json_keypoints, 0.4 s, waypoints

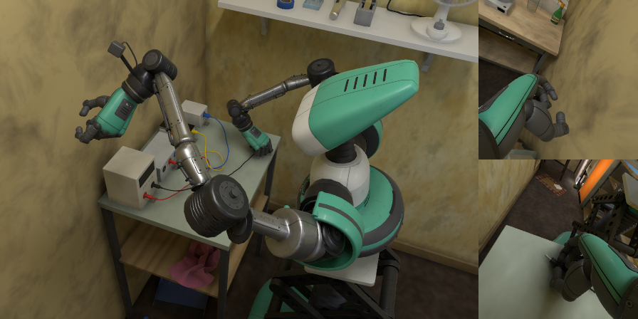R 357 -360 794, -1 -17 -99, -98 20 -3, 1, tips 18 35 105, 19 59 106, 6 44 72, -10 40 63, -21 39 57. L 625 260 1294, 88 7 -46, 27 -88 39, 14, tips 17 -27 107, 17 -67 108, 6 -44 74, -10 -40 66, -22 -39 60. Base. Camera 69 861 1901, 21 -70 -68, -94 -34 6
{"right": {"points": [357.9, -340.1, 912.4, 367.4, -362.6, 794.4, 346.5, -358.3, 793.8], "thumb": [17.7, 34.8, 105.1], "index": [18.8, 58.6, 106.1], "middle": [6.4, 43.6, 71.8], "ring": [-9.6, 40.4, 63.4], "little": [-20.9, 39.1, 57.3]}, "left": {"points": [519.1, 251.9, 1348.9, 629.8, 245.4, 1300.1, 620.6, 275.2, 1287.0], "thumb": [17.4, -26.8, 106.5], "index": [17.2, -67.4, 107.6], "middle": [6.4, -43.8, 74.1], "ring": [-9.7, -40.3, 65.6], "little": [-21.7, -39.5, 59.6]}, "base": [0.0, 0.0, 0.000]}

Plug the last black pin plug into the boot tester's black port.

{"right": {"points": [358.1, -340.8, 911.1, 367.2, -363.2, 793.2, 347.6, -359.3, 792.6], "thumb": [18.3, 36.5, 104.4], "index": [18.4, 55.8, 105.6], "middle": [6.4, 43.6, 67.2], "ring": [-9.6, 40.3, 58.9], "little": [-20.9, 39.1, 54.3]}, "left": {"points": [519.2, 251.6, 1349.0, 630.0, 245.0, 1300.2, 620.7, 275.0, 1287.1], "thumb": [16.6, -26.8, 106.3], "index": [16.9, -67.5, 107.5], "middle": [6.4, -43.9, 73.8], "little": [-21.1, -39.2, 59.2]}, "base": [0.2, 0.0, 0.000]}
